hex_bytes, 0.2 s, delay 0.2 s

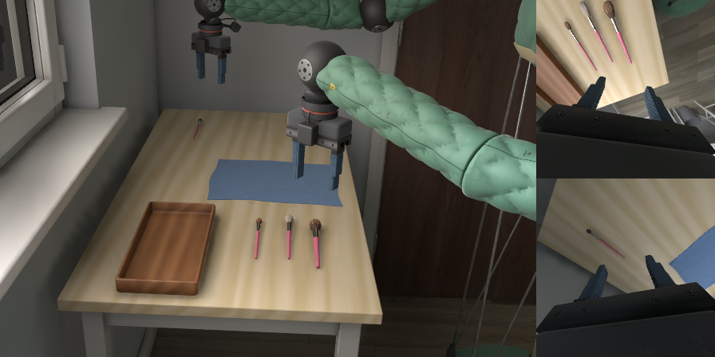R -147 498 1741, 1 100 0, 78 -1 -63, 67. L 103 484 1047, 1 100 0, 78 -1 -63, 68. Base. Camera 677, 1 42 91, 100 -3 0

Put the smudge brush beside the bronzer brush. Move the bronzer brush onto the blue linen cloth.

82173B8E280B7FB6368418E17BE9157F680062F832800800800
